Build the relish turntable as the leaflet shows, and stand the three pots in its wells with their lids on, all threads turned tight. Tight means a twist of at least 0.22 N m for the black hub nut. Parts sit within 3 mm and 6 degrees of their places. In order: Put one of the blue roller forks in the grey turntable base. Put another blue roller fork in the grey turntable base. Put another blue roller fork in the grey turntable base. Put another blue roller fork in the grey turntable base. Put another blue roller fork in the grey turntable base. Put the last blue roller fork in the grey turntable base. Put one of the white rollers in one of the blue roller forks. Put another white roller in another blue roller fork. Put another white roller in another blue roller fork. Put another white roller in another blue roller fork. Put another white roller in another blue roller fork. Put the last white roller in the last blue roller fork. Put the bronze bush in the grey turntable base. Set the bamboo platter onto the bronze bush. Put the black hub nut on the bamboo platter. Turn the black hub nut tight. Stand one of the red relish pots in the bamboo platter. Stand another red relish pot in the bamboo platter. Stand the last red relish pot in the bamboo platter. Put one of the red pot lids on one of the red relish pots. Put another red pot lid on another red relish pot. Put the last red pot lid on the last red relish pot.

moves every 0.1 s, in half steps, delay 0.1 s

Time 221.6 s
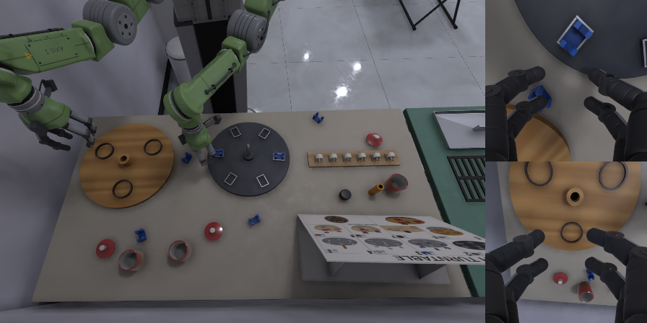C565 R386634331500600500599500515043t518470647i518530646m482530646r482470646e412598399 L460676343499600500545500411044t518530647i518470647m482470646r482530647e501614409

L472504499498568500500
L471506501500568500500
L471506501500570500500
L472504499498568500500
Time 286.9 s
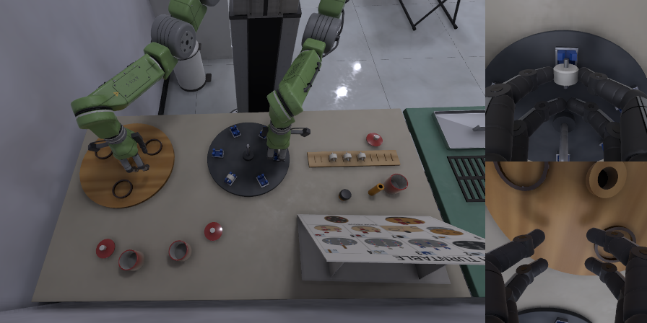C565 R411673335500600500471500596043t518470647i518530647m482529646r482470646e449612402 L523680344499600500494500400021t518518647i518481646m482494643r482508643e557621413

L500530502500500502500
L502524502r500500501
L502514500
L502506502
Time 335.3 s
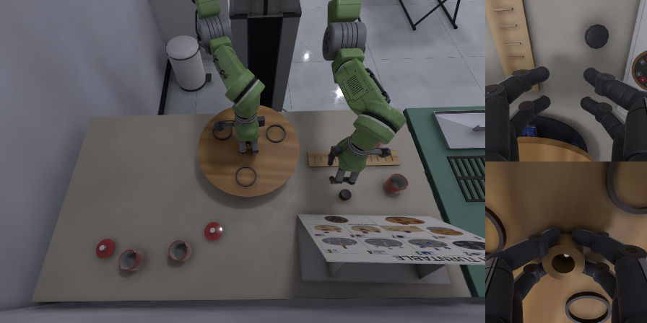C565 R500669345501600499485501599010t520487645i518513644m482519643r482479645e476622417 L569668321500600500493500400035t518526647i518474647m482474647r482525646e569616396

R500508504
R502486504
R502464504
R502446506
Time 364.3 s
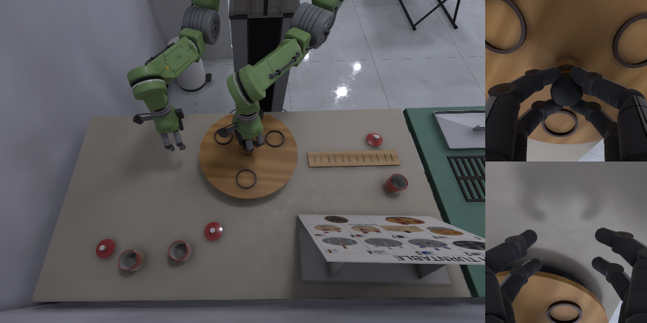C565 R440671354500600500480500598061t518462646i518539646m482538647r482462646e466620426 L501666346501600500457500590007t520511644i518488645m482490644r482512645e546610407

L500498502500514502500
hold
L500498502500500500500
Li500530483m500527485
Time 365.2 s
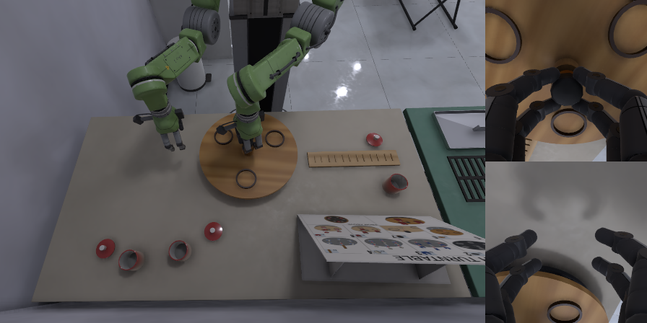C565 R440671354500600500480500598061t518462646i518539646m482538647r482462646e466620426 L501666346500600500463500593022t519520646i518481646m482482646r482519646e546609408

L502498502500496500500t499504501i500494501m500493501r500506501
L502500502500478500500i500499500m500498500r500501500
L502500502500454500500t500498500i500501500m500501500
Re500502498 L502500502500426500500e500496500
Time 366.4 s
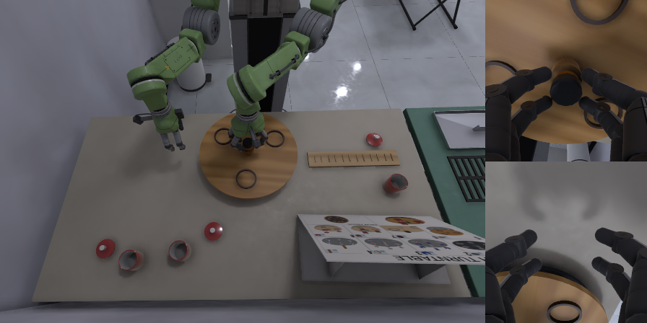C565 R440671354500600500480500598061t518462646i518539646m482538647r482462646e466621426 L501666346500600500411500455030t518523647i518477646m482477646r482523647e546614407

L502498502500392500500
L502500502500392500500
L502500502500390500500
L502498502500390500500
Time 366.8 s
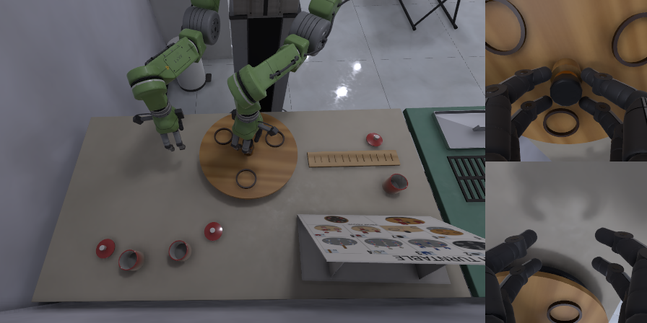C565 R440671354500600500480500598061t518462646i518539646m482538647r482462646e466621426 L501666346500600500468500405030t518523647i518477646m482477646r482523647e546616407

L502498502500392500500
L500498502500392500500
L502500502500392500500
L502500502500390500500
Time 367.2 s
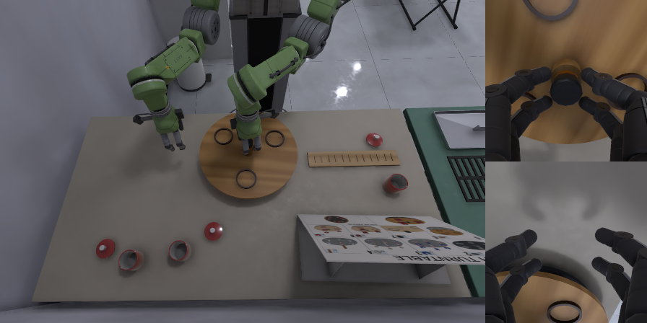C565 R440671354500600500480500598061t518462646i518539646m482538647r482462646e466621426 L501666346500600500543500410030t518523647i518477646m482477646r482523647e546619407

L502498500500390500500
L502498502500392500500
L502498502500392500500
L502500502500392500500
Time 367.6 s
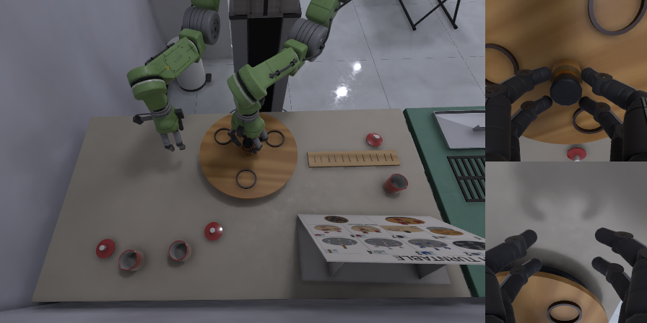C565 R440671354500600500480500598061t518462646i518539646m482538647r482462646e466621426 L501666346500600500594500466030t518523647i518477646m482477646r482523647e545621406

L500500502500392500500
L502500502500390500500
L502498502500390500500
L502498502500392500500
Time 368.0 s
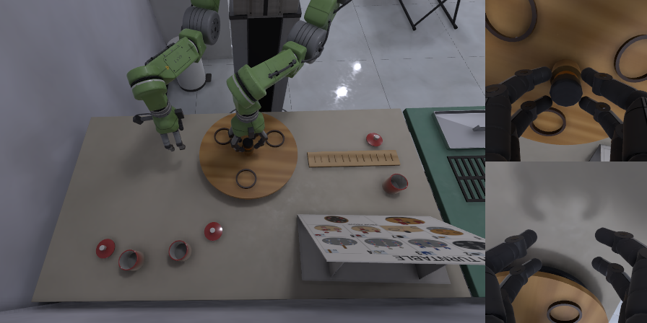C565 R440671354500600500480500598061t518462646i518539646m482538647r482462646e466621426 L501666346500600500591500542030t518523647i518477646m482477646r482523647e545622406

L502500502500392500500
L502498502500392500500
L502498502500394500500t500497500i500502500m500502500r500497500
L502498502498412500500t500491500i500508500m500508500r500492500
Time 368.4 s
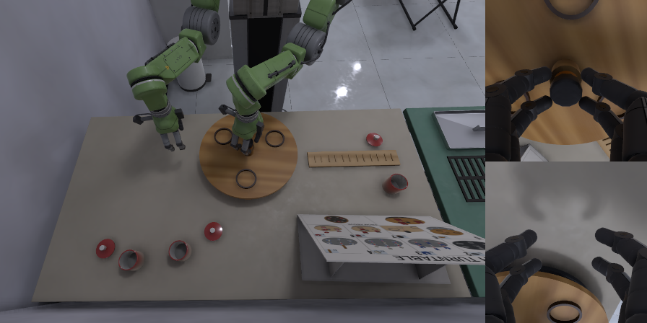C565 R440671354500600500480500598061t518462646i518539646m482538647r482462646e466621426 L501666346501600500536500593029t518522647i518477646m482477646r482523647e545623405

L502500502498436500500t500489500i500512500m500511500r500488500
L502500502500466502500t500494500m500510500r500495500
L502498502500488502500t500501500i500505500m500505500r500495500
L502498502500498500500t500493497i500507497m500507497r500492497
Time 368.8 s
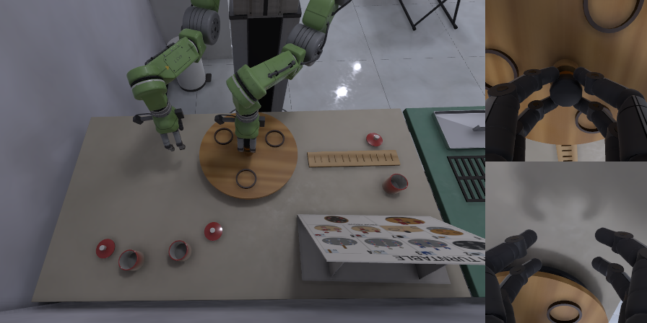C565 R440671354500600500480500598061t518462646i518539646m482538647r482462646e466621426 L501666346500600500507500600015t518516647i518485647m482485647r482516647e545624406

Lt500484493i500518491m500518491r500480491
Lt500477489i500528485m500528485r500471484
L502498502500504500500i500527485
L502496500500522500500t499481491
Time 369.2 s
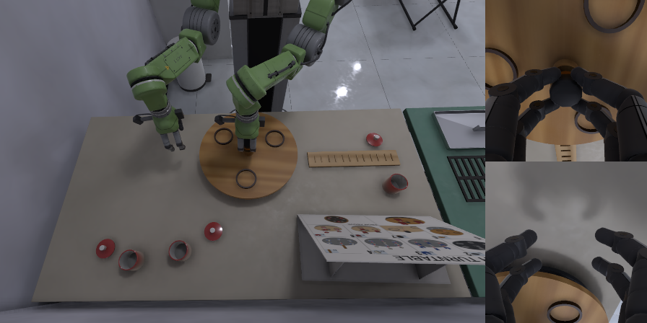C565 R440671354500600500480500598061t518462646i518539646m482538647r482462646e466621426 L501666346500600500508500600008t519511646i518487646m482487646r482512645e545624406

L502496500500544500500t499482491r500475487
L502496502500574502500t499483491i500526486m500524487
L502496502500596502500
L502498502498606500500
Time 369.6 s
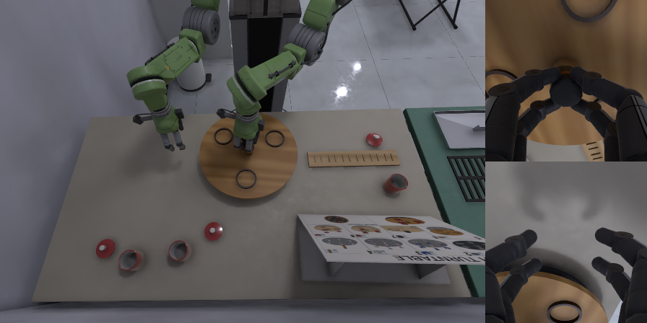C565 R440671354500600500480500598061t518462646i518539646m482538647r482462646e466621426 L501666346500600500552500585008t520511646i518487646m482488645r482512645e545623406

L502496502498608500500
L502496502500610500500
L502498502500610500500
L502496502500610500500
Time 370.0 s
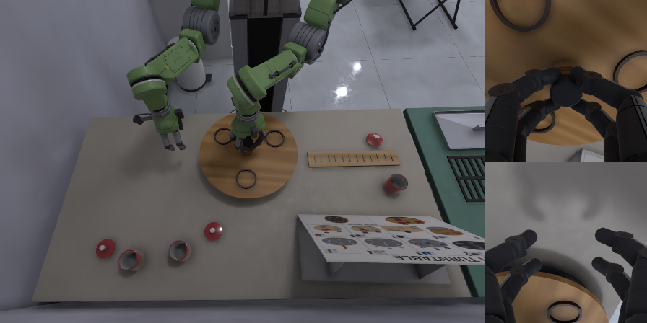C565 R440671354500600500480500598061t518462646i518539646m482538647r482462646e466621426 L501666346500600500597500524008t520511645i518487646m482488645r482512645e545622406

L502496502500608500500
L502498502500608500500
L502496502500610500500
L502496502500610500500
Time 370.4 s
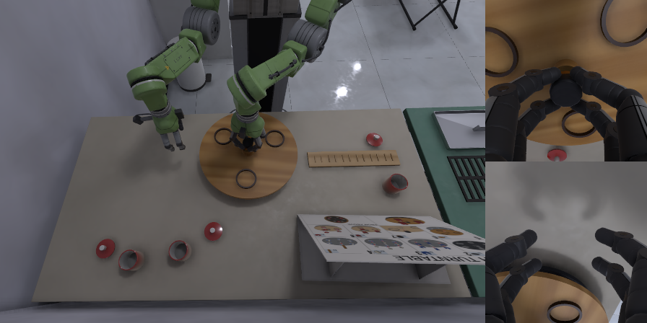C565 R440671354500600500480500598061t518462646i518539646m482538647r482462646e466621426 L501666346500600500586500449008t520511645i518487646m482488645r482512645e545621406

L502498502500608500500
L502498502500608500500
L502496502500610500500
L502496502500610502500t498483492i501527486m501524487r501475487
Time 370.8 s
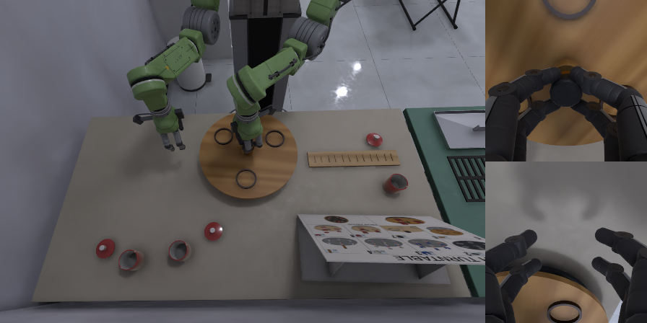C565 R440671354500600500480500598061t518462646i518539646m482538647r482462646e466621426 L500666346500600500526500403008t520511645i518487646m482488645r482512645e545619406

L502498502500610502500
L502498502500608500500i501527486m501524487r501475487
L502496502500608500500i501526486m501524487r501475487
L502498502500610500500i501526486m501524488r501476488
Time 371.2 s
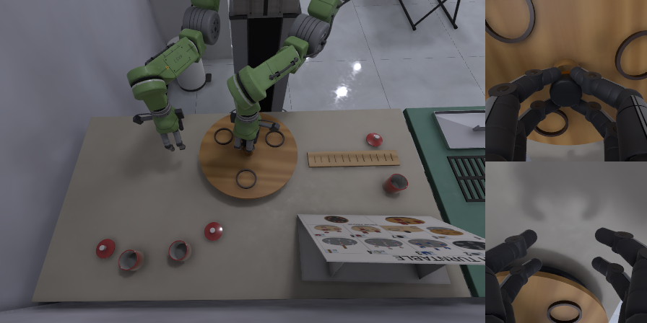C565 R440671354500600500480500598061t518462646i518539646m482538647r482462646e466621426 L500666346500600501451501413008t520511646i518487646m482488645r482512645e546617407

L502498500500610500500i501526486m501523488r501476488
L502498502500608500500t498484492i502526486m502523488r502476488
L502498502500608502500i502526486m502523488r502476488
L502498500500610502500i502526486m502523488r502476488
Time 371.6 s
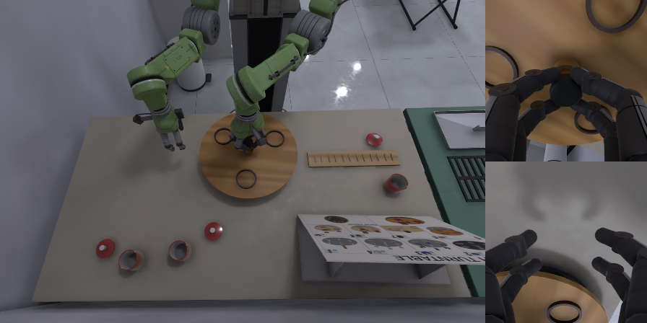C565 R440671354500600500480500598061t518462646i518539646m482538647r482462646e466621426 L500666346500600501404500473008t520511646i518487646m482488645r482512645e546614407

L502498500500610500500i502526486m502523488r502476488
L502498502498610500500i502526486m502523488r502476488
L502498500500608500500i502525487m502523488r502476488
L502498500500608500500i502526486m502523488r502476488
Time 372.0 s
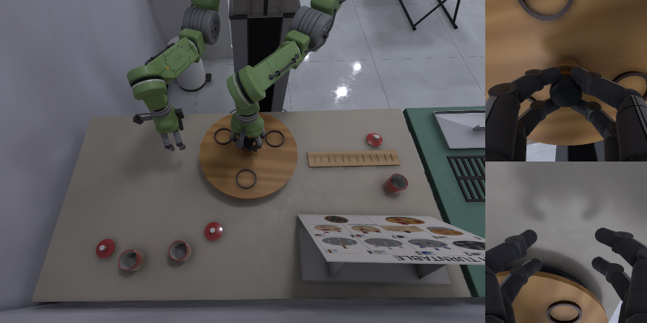C565 R440671354500600500480500598061t518462646i518539646m482538647r482462646e466621426 L501667346500600500412500548008t520511646i518487646m482488645r482512645e546612407

L502498500500606500500i502526486m502523488r502476488
L502498502500588500500i502526486m502523488r502476488
L502498502500564500500i502526486m502523488r502476488
L502498502500536500500i502526486m502523488r502476488
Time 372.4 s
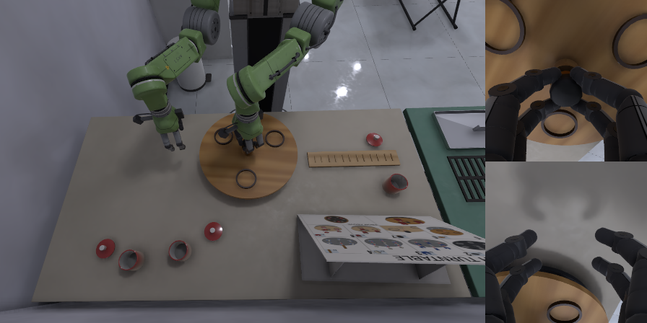C565 R440671354500600500480500598061t518462646i518539646m482538647r482462646e466621426 L501667346500600500457500590008t520511646i518487646m482488645r482512645e546610408

Li502526486m502523488r502476488
Li502526486m502523488r502476488
Li502526486m502523488r502476488
Lt498488495i502520491m502518492r502482492
L502496500t499496499i501507498m501506498r501494498
Lt500501500i500499500m500499500r500501500
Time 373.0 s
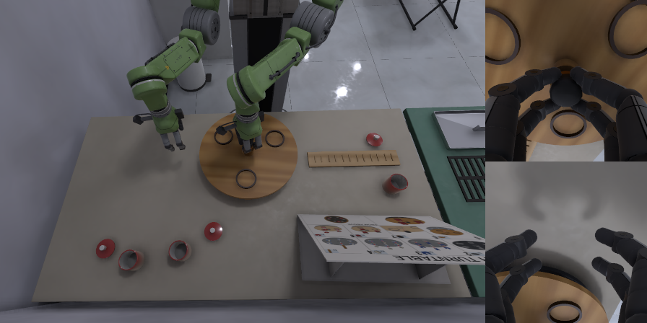C565 R440671354500600500480500598061t518462646i518539646m482538647r482462646e466621426 L501666346500600500463500593009t520512646i518487646m482488646r482512646e546609408

L502496502i500499500
Lt500501499i500498499m500498499r500501499
Lt500502499i500498499m500498499r500501499
L500498502500496500500t499506500i500495500m500494500r500505500
L500498502500478500500t499509500i500492500m500491500r500509500
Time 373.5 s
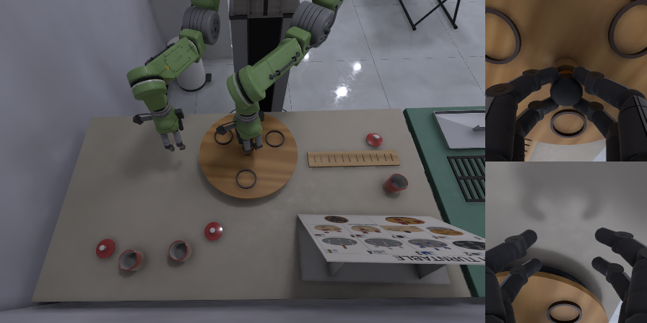C565 R440671354500600500480500598061t518462646i518539646m482538647r482462646e466621426 L501666346501600500462500593015t520515646i518484646m482484645r482516646e546609408

Re500502498 L502498502500456500500t499508501i500493501m500491501r500509501e500498500
L502500502500426500500t499504501i500496501m500496501r500505501
L502500502500404500500r500501501
L502500502498394500500
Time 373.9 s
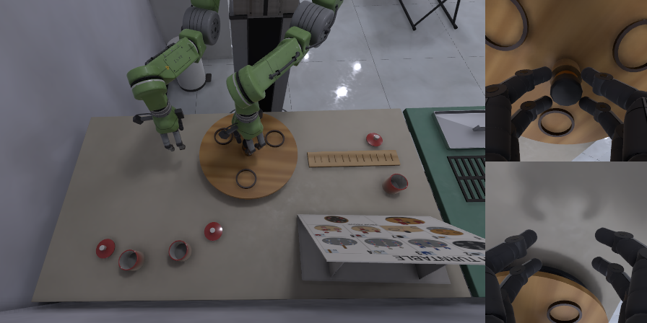C565 R440671354500600500480500598061t518462646i518539646m482538647r482462646e466621426 L500666346501600500430500571031t519523647i518476647m482476646r482524647e546610407

L502498502498392500500i500501500m500501500r500499500
L502498502500392500500
L502498502500392500500
L502500502500392500500
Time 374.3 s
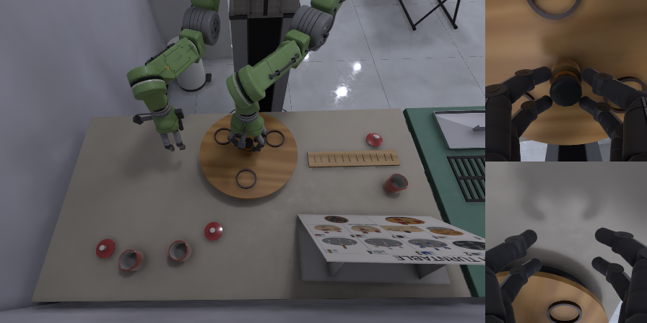C565 R440671354500600500480500598061t518462646i518539646m482538647r482462646e466621426 L500666346500600500400500503030t518523647i518477647m482477647r482523647e546613407

L502500502500390500500
L502498502500390500500
L502500502500392500500
L502498502500392500500
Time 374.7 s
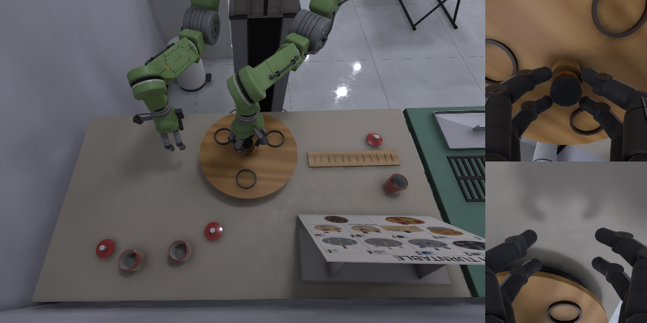C565 R440671354500600500480500598061t518462646i518539646m482538647r482462646e466621426 L501666346500600501427500432030t518523647i518477647m482477647r482523647e546615407

L502498502500392500500
L502498502500392500500
L502500500500392500500
L502500502500390500500
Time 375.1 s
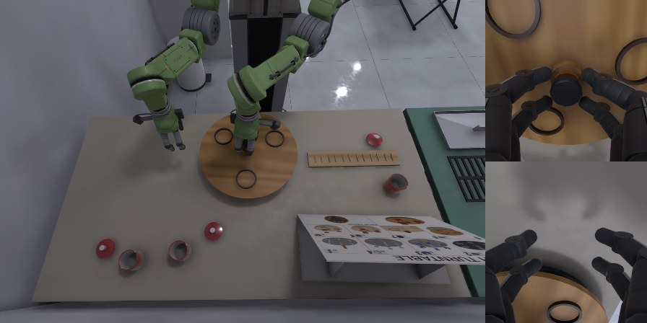C565 R440671354500600500480500598061t518462646i518539646m482538647r482462646e466621426 L501666346500600500495500400030t518523647i518477647m482477647r482523647e546618407

L502500502500390500500
L500498502500392500500
L502498502500392500500
L502498502500392500500
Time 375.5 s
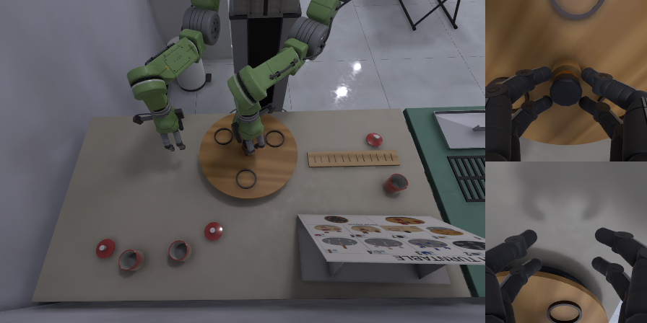C565 R440671354500600500480500598061t518462646i518539646m482538647r482462646e466621426 L500666346500600500567500426030t518523647i518477647m482477647r482523647e545620406

L502500502500392500500
L502500502500392500500
L502498502500392500500
L502498502500390500500
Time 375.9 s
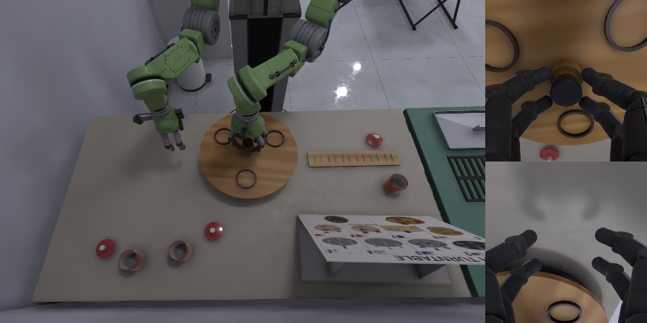C565 R440671354500600500480500598061t518462646i518539646m482538647r482462646e466621426 L501666345500600500600500493030t518523647i518477647m482477647r482523647e545622406

L502500502500390500500
L502500502500392500500
L502500502500392500500
L500498502500392500500
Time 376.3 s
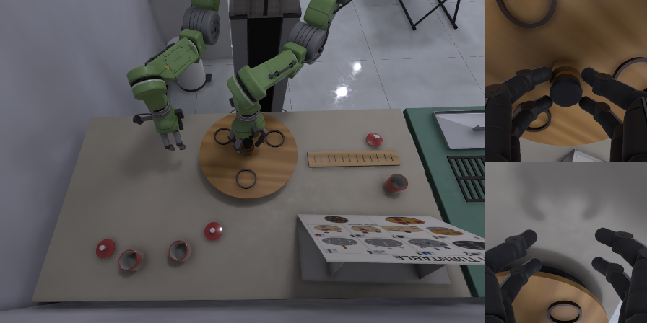C565 R440671354500600500480500598061t518462646i518539646m482538647r482462646e466621426 L501667346500600500576500565030t518523647i518477647m482477647r482523647e545623406

L502498502500394500500t500496500i500503500m500503500r500497500
L502498502500412500500t500491500i500509500m500508500r500491500
L502498502500436500500t500493500i500506500m500506500r500493500
L502498502500466500500t500492497i500511496m500511496r500489496
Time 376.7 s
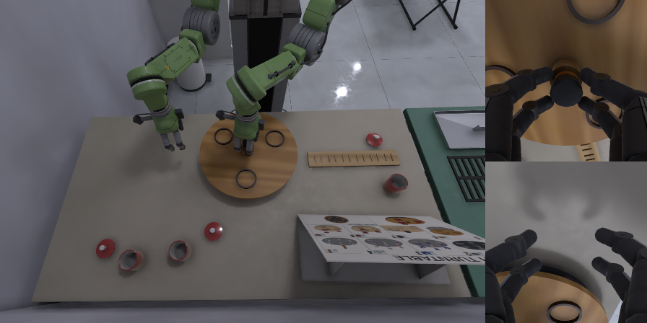C565 R440671354500600500480500598061t518462646i518539646m482538647r482462646e466621426 L501666346500600500518500598019t518517647i518482647m482481647r482519647e545624405

Lt500485493i500522490m500522490r500478490
Lt500479489i500529484m500529485r500471485
Lm500527487r500474487
Li500527485r500474486
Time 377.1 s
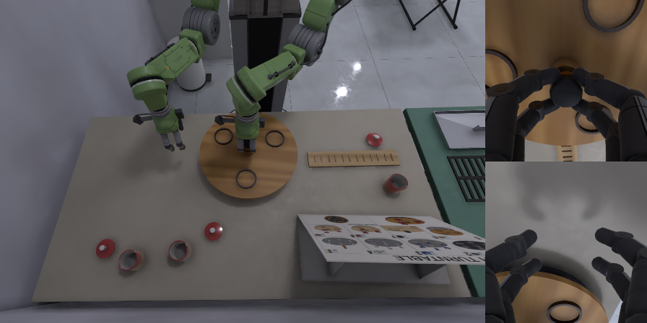C565 R440671354500600500480500598061t518462646i518539646m482538647r482462646e466621426 L501667346501600501508499600009t519512645i518487645m482487644r482513645e545624405

L502496502498504502500t499483492i500527486m500525487
L502496502498522502500
L502496502500544500500
L502496502500574500500
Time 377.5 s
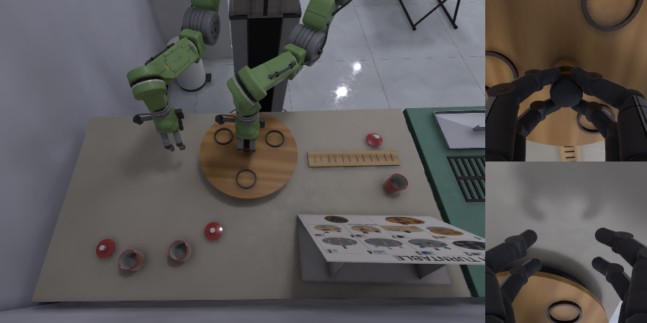C565 R440671354500600500480500598061t518462646i518539646m482538647r482462646e466621426 L501667345500600500518500598008t520511645i518487645m482488644r482513645e545624406

L502498502500596500500
L502498502500606500500t498482491i500528485m500526486r500473486
L502496502500608500500t498481490i500530483m500528484r500471484
L502496502500610500500
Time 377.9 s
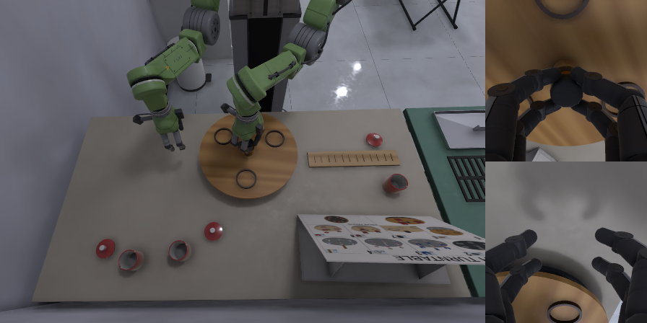C565 R440671354500600500480500598061t518462646i518539646m482538647r482462646e466621426 L501667345500600500575500566008t520511645i518487645m482488644r482512645e545623406

L502498502500610502500
L502498502500608502500
L502496502500608500500
L502496502500610500500
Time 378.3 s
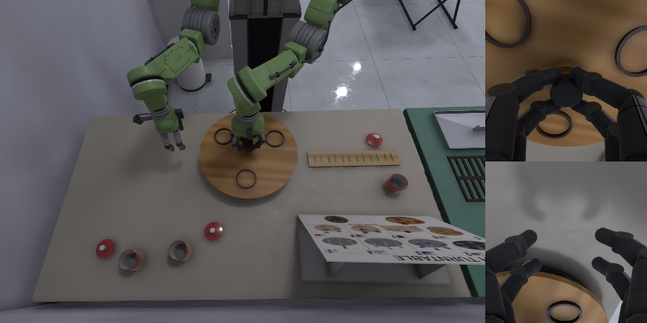C565 R440671354500600500480500598061t518462646i518539646m482538647r482462646e466621426 L500667346500600500600500494007t520511645i518487645m482489644r482512644e545622406

L502498502500610500500
L502498502500608500500
L502496502500608500500
L502498502500610500500
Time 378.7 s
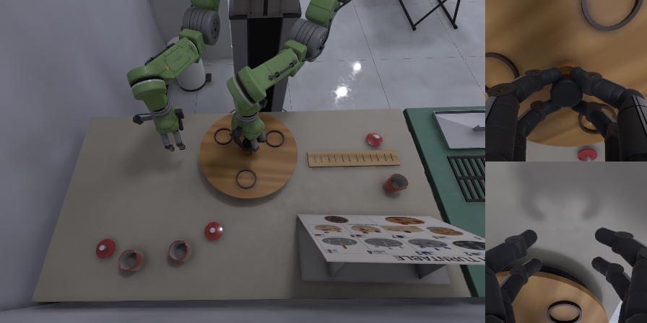C565 R440671354500600500480500598061t518462646i518539646m482538647r482462646e466621426 L500667346500600500567500426007t520511645i518487645m482489644r482512644e545620406

L502498502500610502500
L502496502500610502500
L502498500500608500500
L502498500500608500500
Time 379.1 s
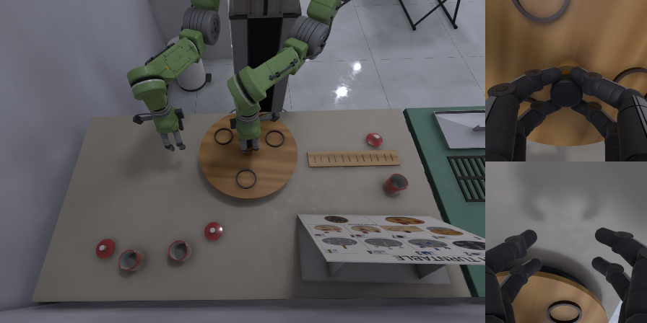C565 R440671354500600500480500598061t518462646i518539646m482538647r482462646e466621426 L500667346500600501495501400007t520511645i518487645m482489644r482512644e546618407

L502498500500610500500
L502498500500610500500
L502498500498608500500
L502498500500608502500
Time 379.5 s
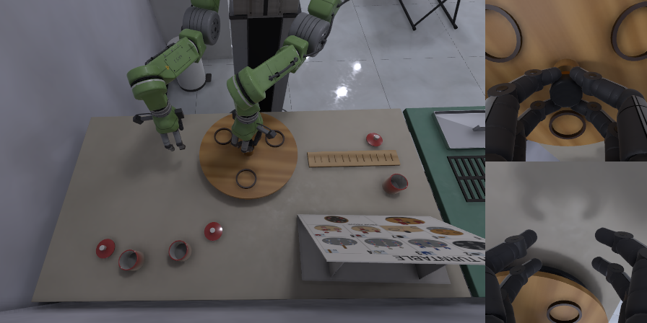C565 R440671354500600500480500598061t518462646i518539646m482538647r482462646e466621426 L501667346501600501427501432007t520511644i518487645m482488644r482512644e546616407

L502498500500610502500
L502498500500610500500
L502498500498608500500
L502498500500608500500
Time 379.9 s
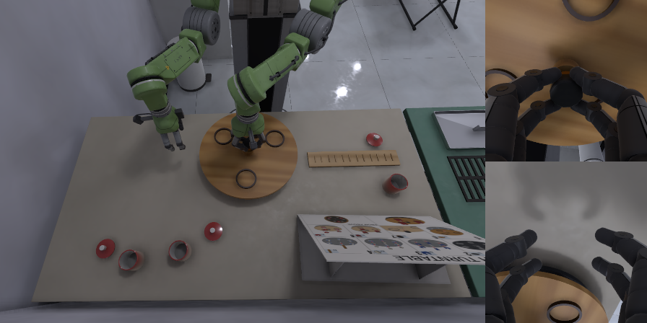C565 R440671354500600500480500598061t518462646i518539646m482538647r482462646e466621426 L501667346500600500400500503007t520511644i518487645m482489644r482512644e546613407

L500498500500610500500
L500498500500610500500
L500498502500606500500
L500498502500588500500
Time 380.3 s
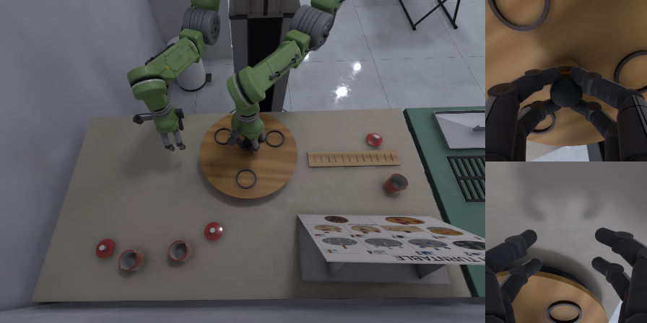C565 R440671354500600500480500598061t518462646i518539646m482538647r482462646e466621426 L501667346501600500431500572007t520511645i518487645m482489644r482512644e546611407

L500498502500564500500
L502498502500534502500
L500498502500512500500
L500498502500502500500
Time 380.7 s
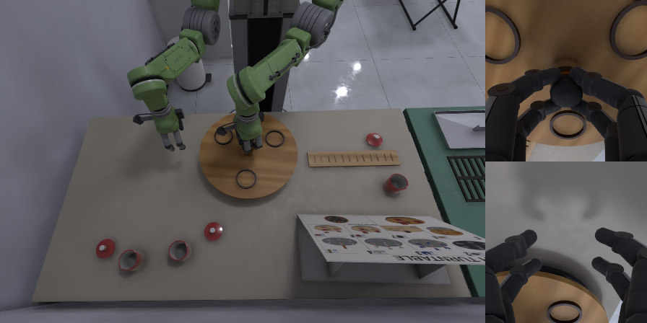C565 R440671354500600500480500598061t518462646i518539646m482538647r482462646e466621426 L501667346500600500463500593007t520511645i518487645m482489644r482512644e546610408

hold
Lt499482490
L500496502t499488494i500521489m500519490r500480490
Lt499502500i500504498m500502499r500497499
Lt499511502i500492501m500490502r500509502
L500496502t499512502i500490501m500488502r500511502
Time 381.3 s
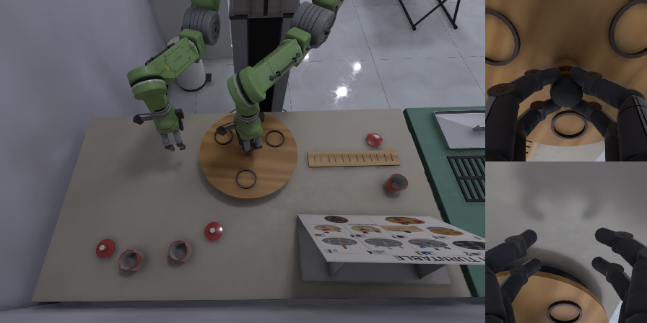C565 R440671354500600500480500598061t518462646i518539646m482538647r482462646e466621426 L501667345500600500464500593010t520513645i518486645m482487645r482514645e546610408

Lt498512502i500489502m500488502r500511502
L502500502500496500500t499505501i500494501m500494501
L502500502500478500500t499500500i500498500m500499500r500502500
L502498502500456500500i500501500m500501500r500499500
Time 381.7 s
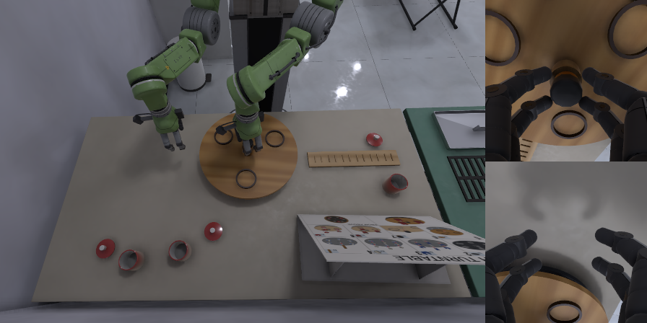C565 R439671354500600500480500598061t518462646i518539646m482538647r482462646e466621426 L500667346500600500462500592033t518525647i518476647m482476647r482524647e546610407

L502498502500426500500
L502500502500404500500
L502500502500394500500
L502498502500392500500
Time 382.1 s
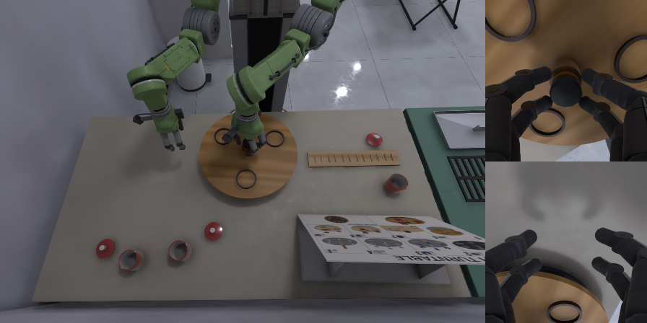C565 R440671354500600500480500598061t518462646i518539646m482538647r482462646e466621426 L500667346500600500419500558030t518523647i518477647m482477647r482523647e546612407

L502498502500390500500
L502500502498392500500
L502500502500392500500
L502500502500392500500
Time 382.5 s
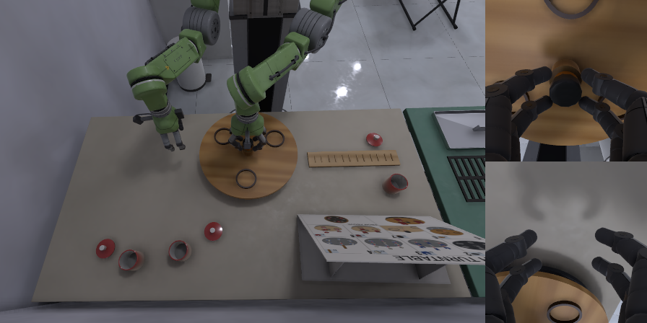C565 R440671354500600500480500598061t518462646i518539646m482538647r482462646e466621426 L500667346500600500401500485030t518523647i518477647m482477647r482523647e546615407

L502498502500390500500
L502498502500390500500
L502498502500392500500
L502500502500392500500
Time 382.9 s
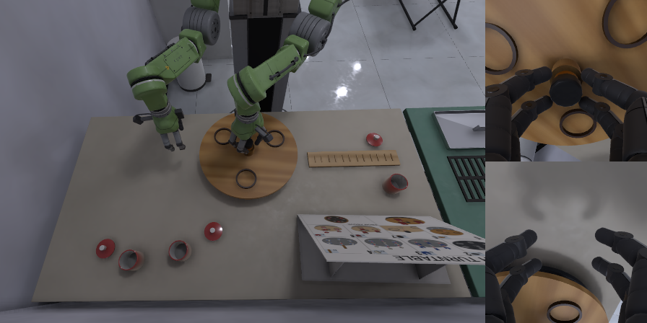C565 R440671354500600500480500598061t518462646i518539646m482538647r482462646e466621426 L501667346500600500441500419030t518523647i518477647m482477647r482523647e546617407

L502500502500392500500
L502498502500392500500
L502498502500392500500
L502498500500390500500
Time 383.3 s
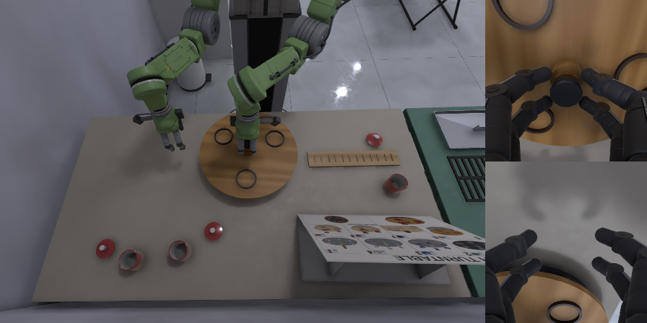C565 R440671354500600500480500598061t518462646i518539646m482538647r482462646e466621426 L501667346500600500514500401030t518523647i518477647m482477647r482523647e546619407

L502500502500390500500
L502500502500392500500
L502500502500392500500
L502498502500392500500
